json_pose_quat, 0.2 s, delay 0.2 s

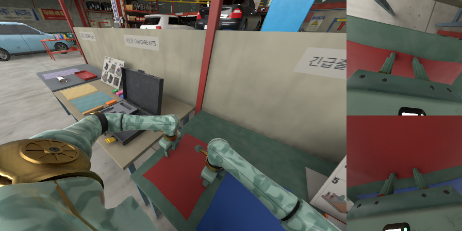R 424 86 14, 0 0 -100, 100 0 0, 46. L 424 311 14, 0 0 -100, 100 -1 0, 46. Base. Head 40 38. Camera 141 55 562, 60 51 -61, 64 -77 0
{"right": {"position": [0.424, 0.086, 0.014], "rotation": [0.000, 0.707, 0.708, 0.000], "gripper": 0.046}, "left": {"position": [0.424, 0.311, 0.014], "rotation": [0.001, -0.712, -0.702, -0.002], "gripper": 0.046}, "base": [0.000, 0.000, 0.000], "head": [0.698, 0.663]}

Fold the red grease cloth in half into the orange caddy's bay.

{"right": {"position": [0.424, 0.086, 0.010], "rotation": [-0.002, 0.706, 0.708, -0.001], "gripper": 0.039}, "left": {"position": [0.424, 0.312, 0.010], "rotation": [0.002, -0.712, -0.702, -0.001], "gripper": 0.039}}
